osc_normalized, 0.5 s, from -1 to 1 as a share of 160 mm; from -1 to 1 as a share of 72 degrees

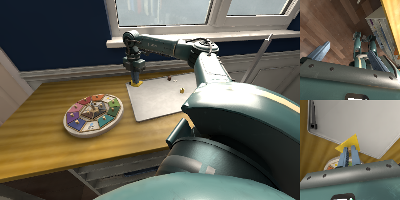R 485 -456 118, 0 0 -100, -100 -3 0, 10. L 276 311 424, 0 0 -100, 0 -100 0, 110. Base. Head -52 40. Camera 81 -67 446, 47 -60 -64, -79 -61 0

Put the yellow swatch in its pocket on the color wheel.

[0.472, 0.664, -0.044, 0.002, 0.002, -0.126, 1.00, 0.000, 0.000, 0.000, 0.000, 0.000, 0.000, -1.00, 0.000, 0.000, 0.000, 0.000, 0.000]
